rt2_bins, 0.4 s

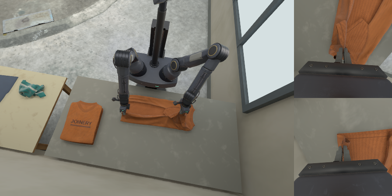R 463 -178 890, 37 0 -93, -93 0 -37, 4. L 395 286 972, 23 0 -97, -95 -20 -23, 4. Base. Camera 776 25 2069, -38 -3 -92, -17 98 4

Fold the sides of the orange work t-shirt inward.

0 111 127 109 129 115 128 242 94 129 91 124 123 151 242 128 128 128
